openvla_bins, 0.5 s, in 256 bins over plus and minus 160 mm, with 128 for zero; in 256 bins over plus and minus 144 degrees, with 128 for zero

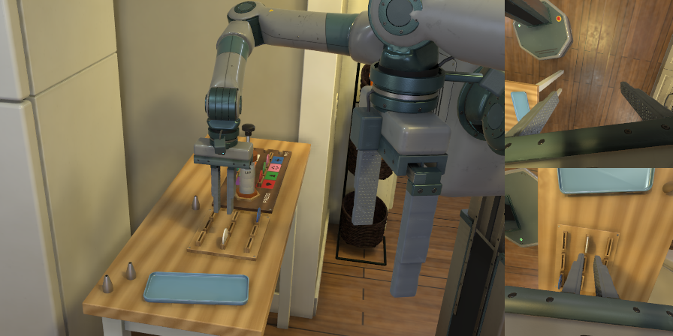R -69 93 1315, -2 90 43, -98 -10 16, 20. L 143 87 612, -3 90 42, 11 43 -90, 128. Base. Camera 1548, 3 -91 -42

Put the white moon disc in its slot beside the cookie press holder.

129 139 129 128 128 128 40 128 128 128 128 128 128 255 128 128 128
